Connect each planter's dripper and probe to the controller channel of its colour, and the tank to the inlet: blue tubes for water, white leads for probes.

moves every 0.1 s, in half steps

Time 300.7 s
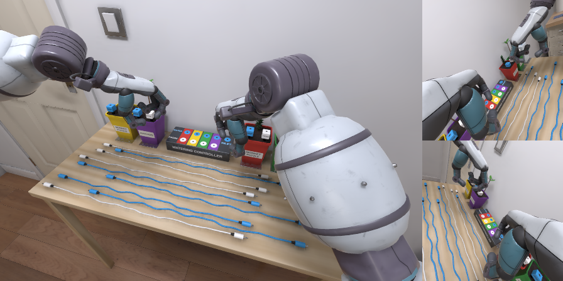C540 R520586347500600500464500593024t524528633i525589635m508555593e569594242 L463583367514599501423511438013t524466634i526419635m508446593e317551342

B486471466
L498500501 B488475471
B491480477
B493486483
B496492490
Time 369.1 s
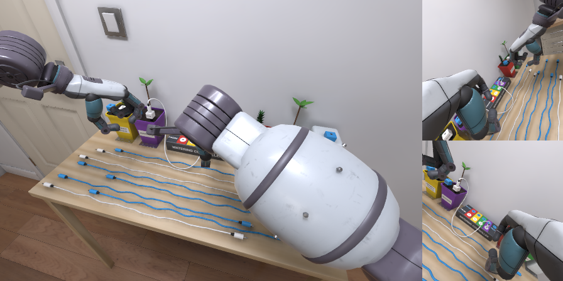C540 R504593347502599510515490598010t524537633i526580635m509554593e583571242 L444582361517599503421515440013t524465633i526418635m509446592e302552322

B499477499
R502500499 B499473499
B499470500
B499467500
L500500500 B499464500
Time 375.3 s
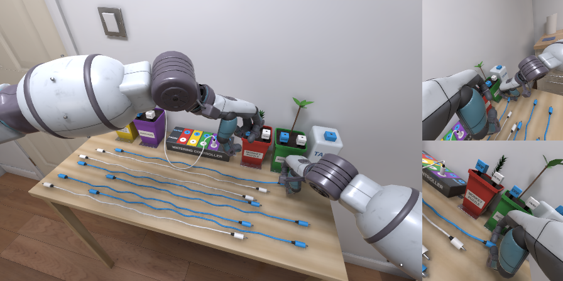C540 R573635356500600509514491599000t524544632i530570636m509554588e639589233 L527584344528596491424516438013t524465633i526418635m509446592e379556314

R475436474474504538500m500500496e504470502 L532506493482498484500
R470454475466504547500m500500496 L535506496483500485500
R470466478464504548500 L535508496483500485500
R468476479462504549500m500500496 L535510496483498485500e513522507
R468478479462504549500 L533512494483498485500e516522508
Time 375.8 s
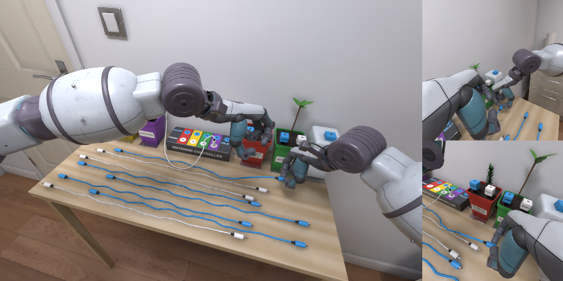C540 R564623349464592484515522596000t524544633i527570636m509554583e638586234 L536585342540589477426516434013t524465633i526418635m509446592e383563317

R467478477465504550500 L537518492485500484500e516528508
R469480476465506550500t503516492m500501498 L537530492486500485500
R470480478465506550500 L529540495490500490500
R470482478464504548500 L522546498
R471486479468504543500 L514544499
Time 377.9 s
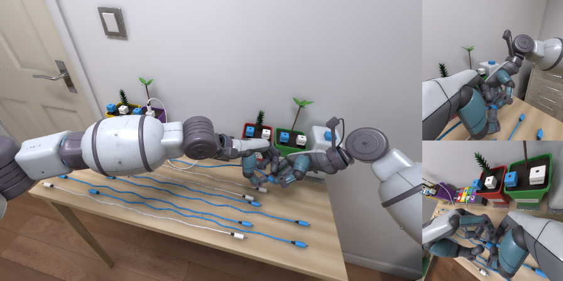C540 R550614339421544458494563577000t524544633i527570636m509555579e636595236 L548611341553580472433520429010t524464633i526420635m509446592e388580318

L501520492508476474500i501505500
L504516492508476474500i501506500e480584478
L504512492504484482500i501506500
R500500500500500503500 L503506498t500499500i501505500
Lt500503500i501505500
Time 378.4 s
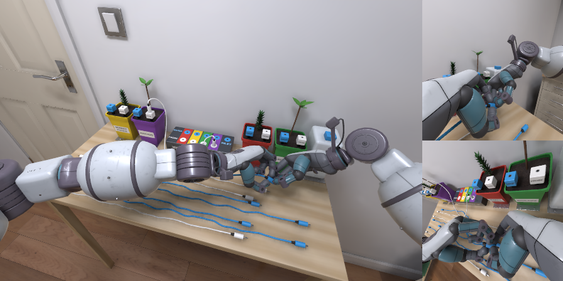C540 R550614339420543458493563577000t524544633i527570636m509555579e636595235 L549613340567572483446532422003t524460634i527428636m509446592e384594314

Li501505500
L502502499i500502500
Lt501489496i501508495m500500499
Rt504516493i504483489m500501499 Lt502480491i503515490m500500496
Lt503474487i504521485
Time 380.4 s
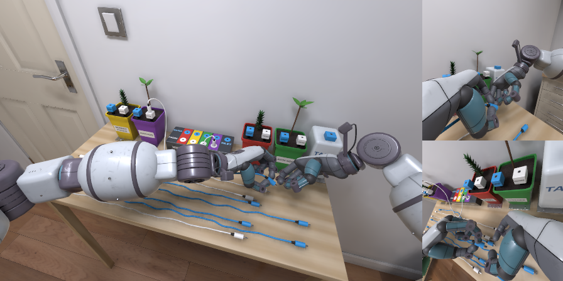C540 R559616338420543458493563577014t524534633i526582635m509555585e638595232 L549613340567572483446532422002t524459633i527431636m509441583e384595314

R530502502i500501500m500500507
Rm500499506 Lt502487495i503513493m500501498
Lt502486494i503513492
hold
Lt502485494i502514492
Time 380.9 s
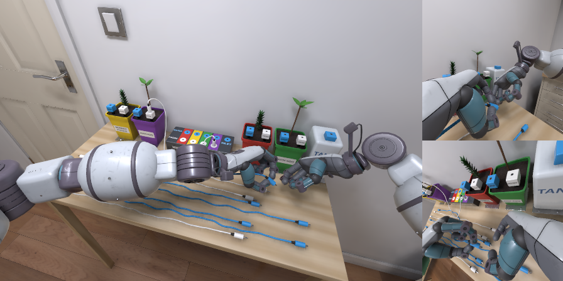C540 R562617338420543458493563577013t524534633i526582635m509554592e638595231 L549613340567572483446532422002t524458633i529431636m509442582e384595314

Li501515491m500501498
Rm500500501 Lt502484493
Lt503484493
Rt500499500i500501500 Lt503485493i499511494m500502498
R499496496507496492500t500495500i499505500 L497492510505504506500t503483492i500514492
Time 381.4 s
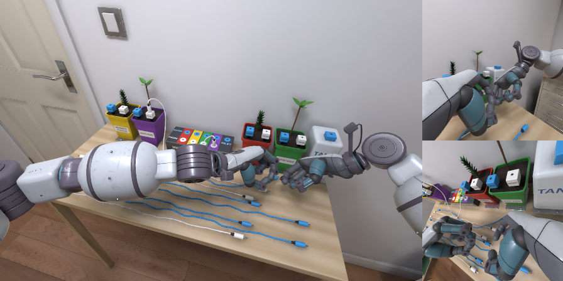C540 R562617338420543458493563577014t524534633i526583635m509554593e638595231 L549614340567572483446532422000t523451631i530438633m509443580e384595314

R499490493513494487500t500492502i499508500 L496484518510508510500t504480490i501517490m500501498
Rt500490502i499510501 L495484514t505479489i503518488
R500498497505498496500t498490506i498510506 Lt505481490i503515490
Lt504487494i502509494m500501501
R500500500 Lt504491495i502506495m500500498
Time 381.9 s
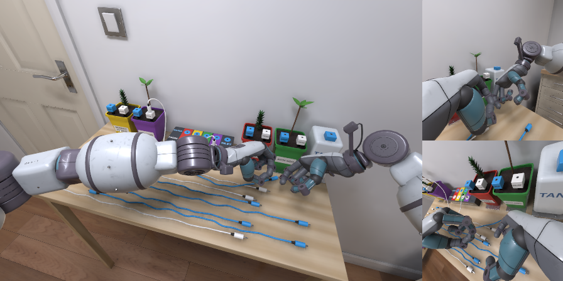C540 R562616338424550458494559581034t522521639i523596641m509554593e639594230 L548612342564575484442533425000t522450632i528438634m509444579e384589316

Rt500498502 Lt503493496i502504496m500499497
Lt503494496m500499497
R500500500 Lt502496497i499502498m500499497
R501502504505496496500t501505493i501496494 L493496501502498503500t501499498i499501499m500500499
R500502510513490490500t501509493i501493494 L479486499506494505500t501507500i499493501m500502506
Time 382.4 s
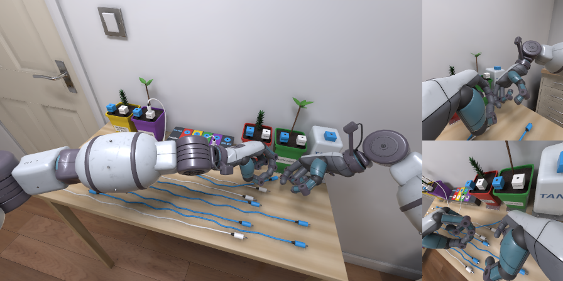C540 R562616338426552458494557582031t523522637i524594638m509554593e639594231 L547611342563576485442533425000t523451631i530437633m509443575e384589316

R499500518524484482500t501511494i502491495 L463474498512490509500t500516503i498483503m500505512
R498500524533480477500t500509498i501490498 L451468495515486513500t500517502i498479503m500502516
R500500526538476473500i501494500 L445462495518484516500t500512501
R501504524539474472500i500495500 L442462494521482517500i498494500m500498507e469466489
R502504526539474472500i501496500 L444462496521482517500t501500500e470460491
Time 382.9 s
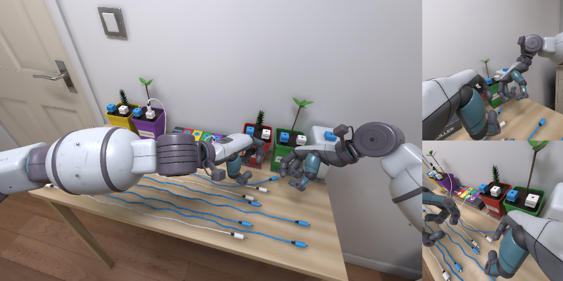C540 R563618344448577465486533593015t524533633i526583635m509554593e637592234 L534603342554584505449538423017t523468633i527416636m509446592e376584313

R501506524538474471500 L444462496519482518500i498501499
R500504523538474471500t500502500e499490506 L444464496519484518500
R500504523539474472500t501503500i500499500e501490502 L444464496519484518500t500499500i499501500
R500506523538474473500t501501499i500498499m500500499 L444464496519482518500i500501500
R500510523538476473500t501505498i501494498m500500497 L445464495519482518500
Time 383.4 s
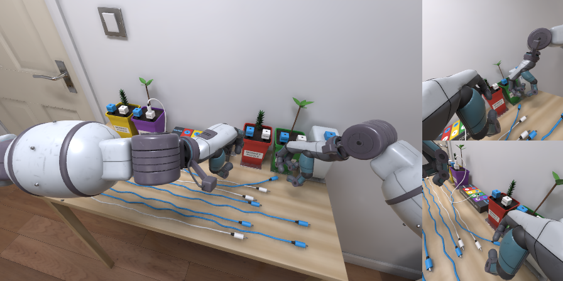C540 R565620351476596485469507595011t524536633i526579635m509554593e637591236 L519594342540588527455544423015t524467633i526417635m509445593e370575310

R501510524539476472500t500501500i500500501m499500500 L445464495519482518500i500501500
R501514524539474472500t500502500i500498500m499500500 L445464495519484518500t501499500i500501500e487464493
R501518524539474472500t499499501i499503501m500500502 L444466496519484518500e488462491
R502524526538474473500 L445466497519482518500t500499500e489462493
R504534525531480478500t500499501 L452470497516484518500
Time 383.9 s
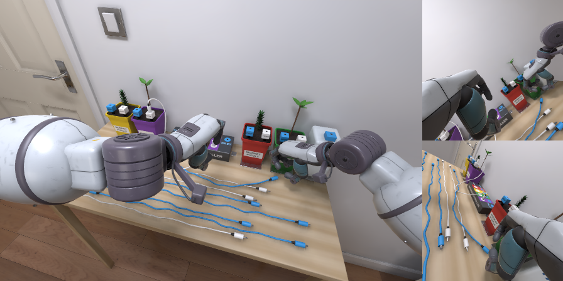C540 R566624359500599515447487584009t524537633i526579635m509554593e637593234 L504585342522586546459551424014t524466633i526418635m509445593e366567308

R506548524519488488500 L463476498514488515500
R505546519 L477486500507492509500
R501524512502498499500 L488494501
R500506503502500499500 L497498500501498502500
L499500498
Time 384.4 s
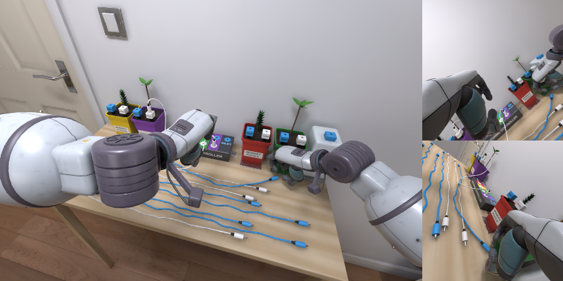C540 R567631362503598521444484581010t524537633i526579635m509554593e636597233 L499582342515584552460553425013t524465633i526418635m509445593e365564307

hold
R500502500
R496514508500506500500
R491526515500510500500
R492536516e491510512
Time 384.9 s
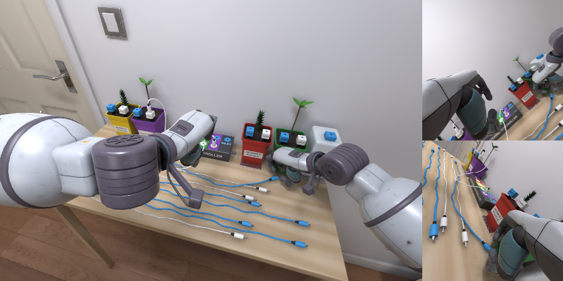C540 R566634364504598521448484584010t524537633i526579635m509554593e636598234 L499582342514584552460553425013t524465633i526418635m509445593e366564308

R498538514
R503530510
R502520506
hold
hold
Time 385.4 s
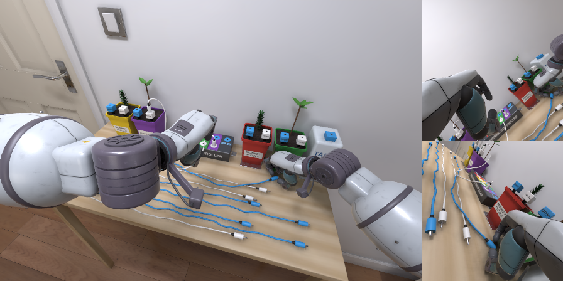C540 R566640366504598521448484584010t524537633i526579635m509554593e634600235 L499582342514584552460553425013t524465633i526418635m509445593e366564308

hold
hold
Rt500503500i500499500 L509500498496500498500
Rt500506500i501495500 L515502496492500493500
L525502493487500490500
Ri501495500 L529502492485500487500e519502511
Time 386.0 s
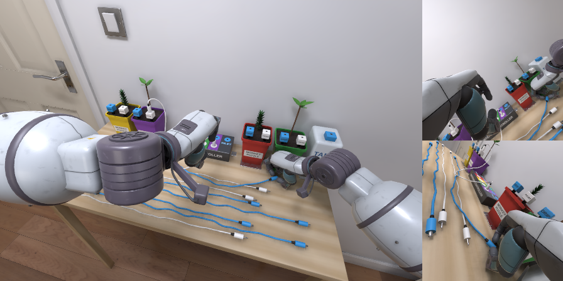C540 R566640366504598521448484584003t524542633i527575635m509554593e634600235 L503582341519587546463550422013t524465633i526418635m509445593e367564309

Rt500502500i500495500 L532502493485500487500e520502512
Rt500502500 L531504494485500487500e519506511
Rt500503499i500495500 L531504491485500487500e519506511
Rt500502498i500498499m500500499 L531502491485500487500
R500502500t501508495i502492495m500500497 L531502491485500487500
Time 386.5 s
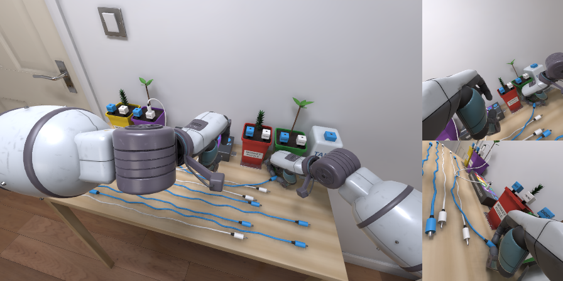C540 R566640366504598521448484584000t524543633i527572636m509554593e634600235 L511583338529589534468543415013t524465633i526418635m509445593e373565312

R499498498t502514492i503487491m500499496 L532504493485500487500
R497472490498502501500t502516492i503485491m500500496 L532504493485500487500
R493442478494502502500t503517492i503484492m500500496 L532504493485500487500
R484434467478504507500t502511495m500500496 L531502491483500485500
R475440461460506514500t502511495i502490496m500500496 L531502491485500484500
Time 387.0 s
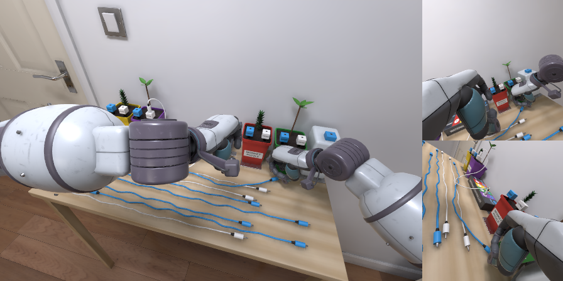C540 R564630360501599512450490586000t525549631i528564632m509554586e635597236 L520584335540589521473534410013t524465633i526418635m509445593e378569315

R474460470457506516500t499498503i499502504m500500506 L525504493487500487500e512508506
R483480485t499501502i499501503e491480525
Rt500502502
Rt501505498i501496498m500501501
Ri501495498m500499496
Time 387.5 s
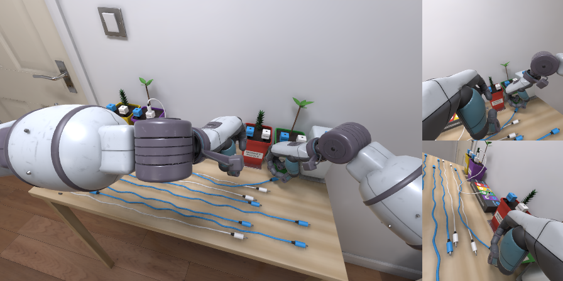C540 R561626357495600496452501588000t524550633i528565635m509554592e634592241 L523584335543588518474531408013t524465633i526418635m509445593e379570315

Rt501501499i501497499m500499496
Rm500500497 L498500501
R502504506510498490500t501499500i500501500 L464498513492500493500
R508510514522496476500t500494500i499508500m500501502 L417494530481500485500e395514443
R510522520528494468500t500489501i498514500m500501504 L378492545473500478500e357518414
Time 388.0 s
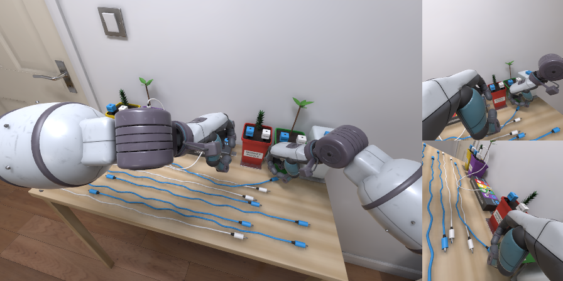C540 R563628359505600505450498587000t524546633i528569635m509554589e634592240 L513584338549587511476525406013t524465633i526418635m509445593e370572311

R511534524528494468500t500489500i498513500m500500504 L369488546472500474500e360516401
R509532518520496477500t500493500 L405492534480500480500e403512424
R507518509 L457496516490500490500e451504460
hold
hold
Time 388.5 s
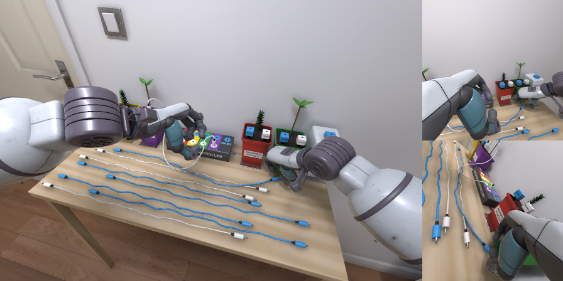C540 R565632363518597517448495585009t524537633i526580635m509554593e634594239 L498582343558581501478516404013t524465633i526418635m509445593e350574296

hold
hold
hold
R498498501 L500500500
hold
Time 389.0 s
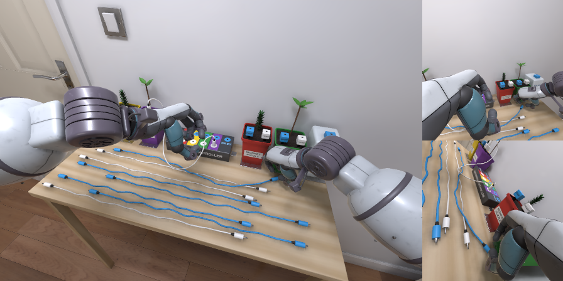C540 R564632363518597517448495585010t524537633i526580635m509554593e634594240 L498582343558581501478516404013t524465633i526418635m509445593e350574296

hold
hold
R504516505500496500500
R509532508500494500500
R511542511
R509538511
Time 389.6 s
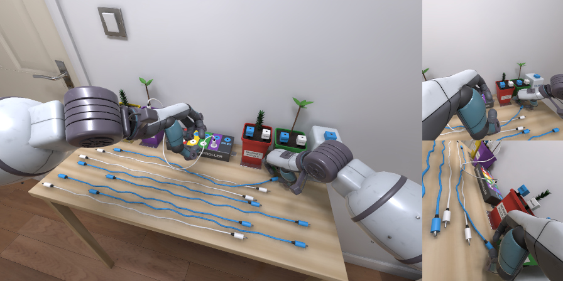C540 R566638365517597517446495584010t524537633i526580635m509554593e633596239 L498582343558582501478516404013t524465633i526418635m509445593e350574296

R506530508
R504518505
hold
hold
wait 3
R503502500
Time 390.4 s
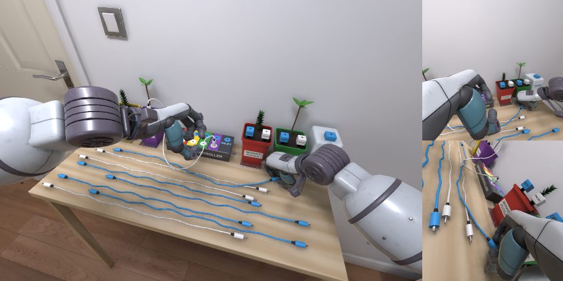C540 R566641366517597517446495584010t524537633i526580635m509554593e633598240 L498582343558581501478516404013t524465633i526418635m509445593e350574296

hold
hold
hold
Rt500505500i500497500 L509502498
Rt500506500i501495500 L518502494
L530504489
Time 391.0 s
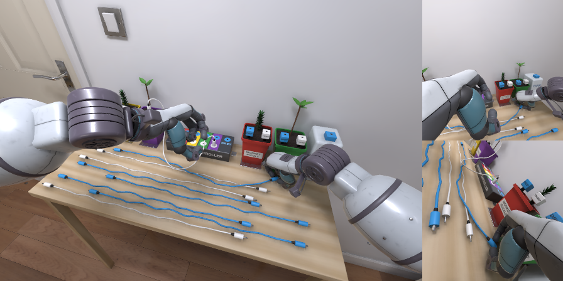C540 R567641366517597517446495584003t524541633i527576635m509554593e633598239 L500583342558581501478516404013t524465633i526418635m509445593e351574297

Ri501495500 L537504489
Rt500502500i500495500 L539504488
Rt500500499i500498499 L539504488
Rt501506496i501493496m500500497 L539504488e531496524
Rt502513493i503488493m500499496 L539504488
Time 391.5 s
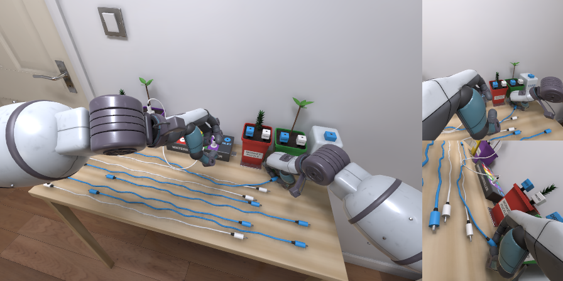C540 R567641366517597517446495584000t524543632i527572634m509554591e633598239 L509584339558582501478516404013t524465633i526418635m509445593e359575303

Rt502514492i503487493 L539502488
R499496498t502516493i502486494m500500496 L539502488
R493470491t502514494i501488495m500500496 L539502488
R484442479494500502500t502510496i501491496m500500496 L537504489
R475430468477506510500t502507497i501494497m500500496e499460518 L537504486
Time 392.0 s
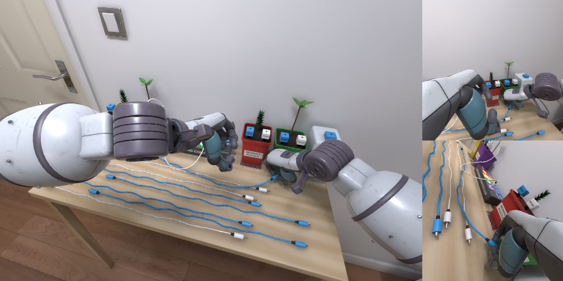C540 R565634363516598515446496584000t523544632i527572635m509553585e633596239 L519584336558582501478516404013t524465633i526418635m509445593e369575309

R471436462461510518500m500500496e488458537 L537504486
R469454463450512524500t502509496i501492496m500500496e482466542 L539504488
R469468466447512526500t503510495i502490495m500501497 L539504488
R471474469446512525500t503512494i502489494m500501498 L539504488e538496519
R471476467446512525500t503514493i503487493m500502498 L539506488e539496518
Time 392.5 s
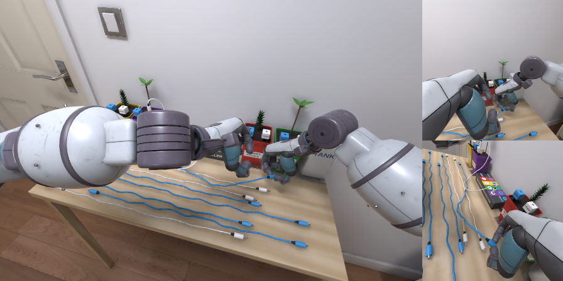C540 R556624352496596472453523585000t524544632i527572635m509554580e629589248 L529586333558582501478516404013t524465633i526418635m509445593e378576315

R471478467447512523500t503515492i503486492 L535510490
R471480467448514525500 L534516491
R473482468447514526500t503517492i502485492 L528528496
R473482465447512526500 L524532499
R473484465446512525500e480512520 L517536502
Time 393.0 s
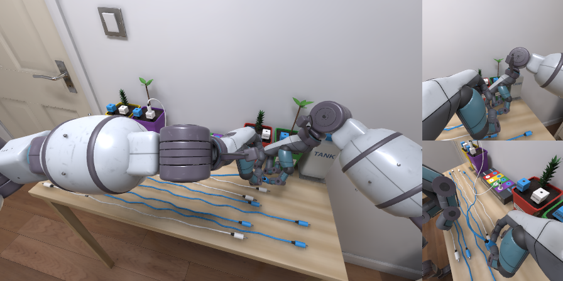C540 R548618341472571436454549574000t523546632i532571635m509556579e623590256 L536591331558582500478516404013t524465633i526418635m509445593e386579318

R472484464447512523500e484514515 L511536501
R475486468453512521500e489518509 L507534502
R479490473462510519500 L507534502e502514499
R488494484477506513500t506515493i498484491 L506550508e500522497
Rt505513494i497485492 L506564511e498534494
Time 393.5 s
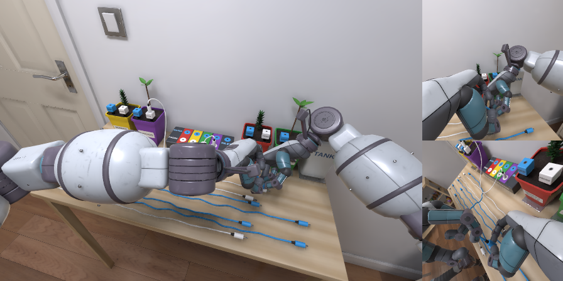C540 R543614334458543420451563560000t523545633i528572636m509556579e621594258 L538602333558582501478516404013t524465633i526418635m509445593e387584318

Rt505509496i498489494m500501499 L503566510e495536494
Rt504507496i501493496 L502550506e498528494
Rm500500499 L501526504e499518496
Rt503508496i501492496
Rt503511495i502491495m500499500
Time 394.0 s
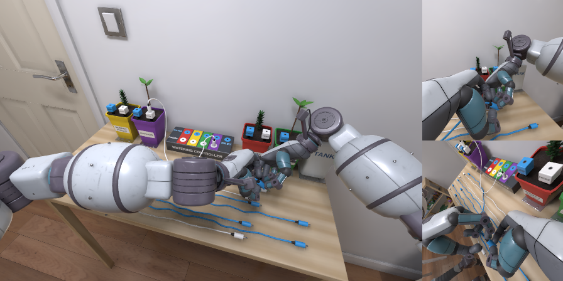C540 R543614334457543420451563560000t525544633i527571635m509556578e621594257 L539610334558581501478516404013t524465633i526418635m509445592e387590317

Rt503512494i502489495
Rt503514493i502488494m500500501
Rt503516492i503486493 Lm499500501
Rt503517491i503485492 L503506500496504501500t500497500i500504500m500500501
L510512503491512502500t500496500i500505500
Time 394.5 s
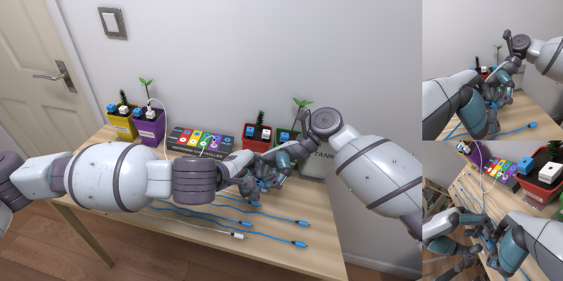C540 R543614334457543420451563560000t525544633i528571635m509556579e621594258 L539611334558582498477514404011t524464633i526420635m508446592e387590317

Ri502485491 L512518506486518501500t500496500i500505500
L515520506483520501500i500505500m500500501
L514516505486516501500t500498500i500501500
R497496500500498500500 Li500499500
Lt500497500
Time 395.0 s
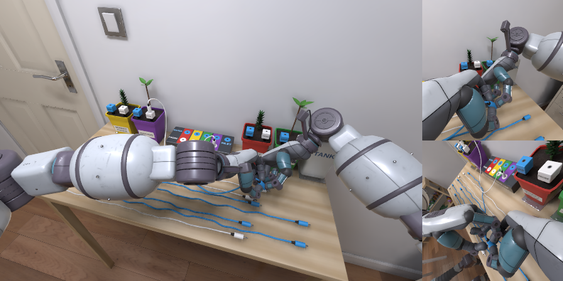C540 R543615334458543420451563560000t524544633i527571635m509556579e621594257 L541613335556581484465505406005t524460633i526423635m509446591e386589317

R496496501 Lt500497500
Lt500496500
L504506499t500496500
hold
Lt500497500
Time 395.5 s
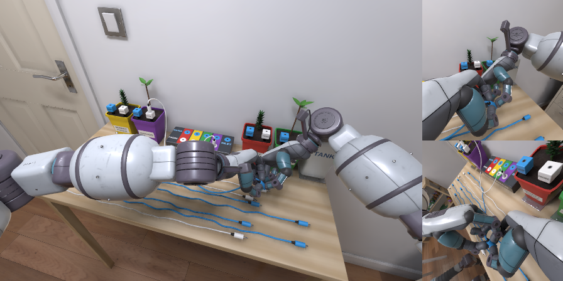C540 R543615334458543420451564560000t524544633i527571635m509556579e621594258 L541613335556581484466505406001t524455633i526422635m509446591e386589316

Lt500498499i500504499m500499502
Lt501490494i502512495m500499499
Lt503481489i504520490m500500496
Lt503479487i504521488
Lm500500496
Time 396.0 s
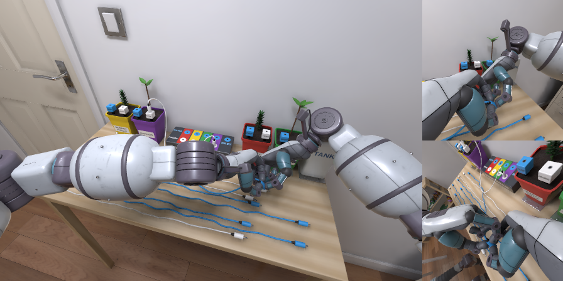C540 R543615334458543420451563560000t524544633i527571635m509556579e621594258 L541614335556581484466505406000t524454632i529426634m509446586e386589316

Lt503479488m500500496
hold
Lm500500497
Lt503479488i502521488m500499497
hold
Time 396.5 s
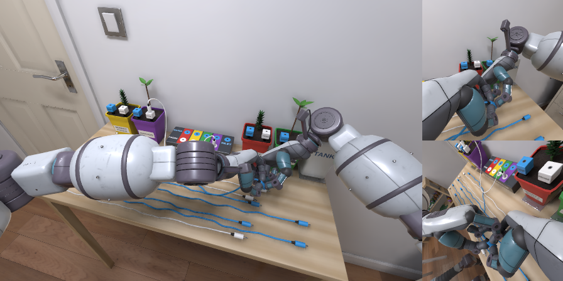C540 R543615334458543420451563560000t524544633i527571635m509556579e621594258 L541614335556581484465505406000t524454632i527426634m509445580e386589316

hold
hold
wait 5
R497498500t502509496i501492496
R499500498t501500500i500499500
Rt500499500i500501500
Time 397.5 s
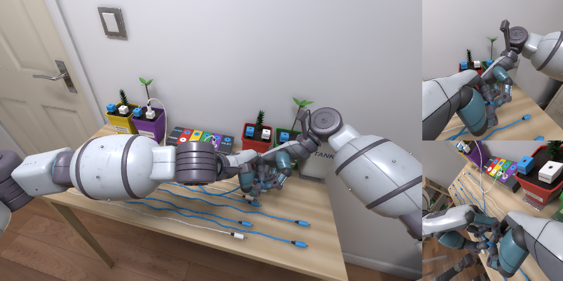C540 R543615334458543420451563560000t524544634i527572635m509556579e621594258 L541614335556581484465505406000t524454632i527426635m509444579e386589316

R502500499
R504504499t500499500i500501500
R510508497
R522514498t501495500i500505499m500500501 Li504520488m500500499
R532514503t501490501i499509499m500499506 Lt503483491i503517491m500499498
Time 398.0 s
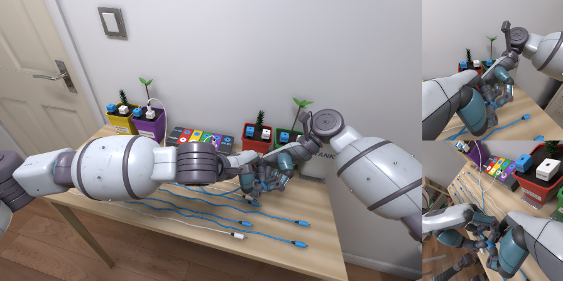C540 R545616334458543420451563560003t524541634i527574636m509556579e621595257 L542614334556581483465505406000t524454633i527426635m509444579e387589317

R537512509t500492499i499509499m500498509 Lt502487493i502513493m500499497
R534508514t500496499i499505500m500498509 Lt502490495i502510495
R521504511i500501500m500500507 Lm500500499
R509502505t500501500m500500505 Lm500501501
Rm500501504
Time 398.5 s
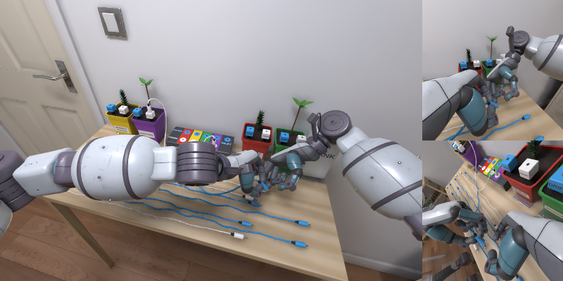C540 R552618336458543420451563560013t524534633i526582635m509554590e621595257 L542614335556581484465505406000t525454633i527426635m509443577e387589317

Lt501489495i502511495
Lt501488494m500500501
R500496497506500498500t500495500i499504500 L501494507504504502500i502512494
R504488495515500493500t500492500i499507500 L499484521509514505500t502487494
R509480488527500486500t500489502i499510501 L497472535517524512500t502487493i503513493e501452507
